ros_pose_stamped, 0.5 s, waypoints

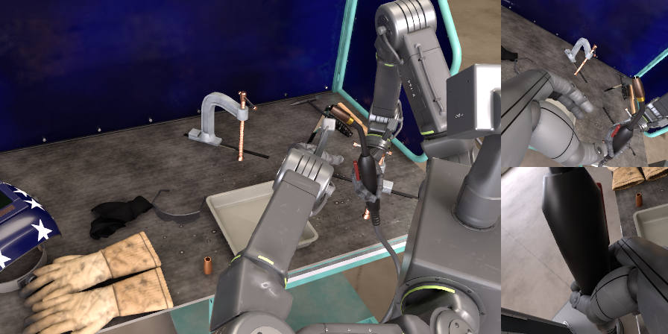R 213 -291 1126, -62 58 -53, 78 51 -36, 0, tips 14 34 102, 19 45 104, 5 47 104, -8 36 46, -18 35 43. L 304 -67 1366, -48 -79 -39, -88 39 28, 35, tips 13 -16 104, 20 -64 105, 5 -63 105, -8 -34 56, -18 -33 50. Camera 180 677 1913, 26 -74 -62, -93 -37 5
right_pose: {position: {x: 0.2128, y: -0.2907, z: 1.1259}, orientation: {x: -0.491, y: -0.723, z: -0.078, w: 0.480}}
right_gripper: {position: 0.0000}
right_thumb: {thumb_x: 0.0143, thumb_y: 0.0339, thumb_z: 0.1019}
right_index: {index_x: 0.0190, index_y: 0.0447, index_z: 0.1036}
right_middle: {middle_x: 0.0050, middle_y: 0.0470, middle_z: 0.1045}
right_ring: {ring_x: -0.0079, ring_y: 0.0363, ring_z: 0.0456}
right_little: {little_x: -0.0182, little_y: 0.0348, little_z: 0.0428}
left_pose: {position: {x: 0.3035, y: -0.0670, z: 1.3657}, orientation: {x: 0.518, y: -0.654, z: 0.193, w: 0.517}}
left_gripper: {position: 0.0353}
left_thumb: {thumb_x: 0.0128, thumb_y: -0.0156, thumb_z: 0.1042}
left_index: {index_x: 0.0196, index_y: -0.0635, index_z: 0.1054}
left_middle: {middle_x: 0.0055, middle_y: -0.0634, middle_z: 0.1048}
left_ring: {ring_x: -0.0082, ring_y: -0.0336, ring_z: 0.0558}
left_little: {little_x: -0.0178, little_y: -0.0325, little_z: 0.0496}

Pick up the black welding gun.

right_pose: {position: {x: 0.2111, y: -0.2912, z: 1.1281}, orientation: {x: -0.479, y: -0.730, z: -0.077, w: 0.481}}
right_thumb: {thumb_x: 0.0151, thumb_y: 0.0524, thumb_z: 0.0936}
right_index: {index_x: 0.0167, index_y: 0.0337, index_z: 0.0988}
right_middle: {middle_x: 0.0040, middle_y: 0.0302, middle_z: 0.0926}
right_ring: {ring_x: -0.0086, ring_y: 0.0362, ring_z: 0.0466}
right_little: {little_x: -0.0177, little_y: 0.0340, little_z: 0.0435}
left_pose: {position: {x: 0.2997, y: -0.0675, z: 1.3646}, orientation: {x: 0.515, y: -0.665, z: 0.193, w: 0.505}}
left_gripper: {position: 0.0356}
left_thumb: {thumb_x: 0.0128, thumb_y: -0.0153, thumb_z: 0.1042}
left_index: {index_x: 0.0196, index_y: -0.0637, index_z: 0.1054}
left_middle: {middle_x: 0.0055, middle_y: -0.0635, middle_z: 0.1049}
left_ring: {ring_x: -0.0082, ring_y: -0.0336, ring_z: 0.0560}
left_little: {little_x: -0.0172, little_y: -0.0325, little_z: 0.0503}
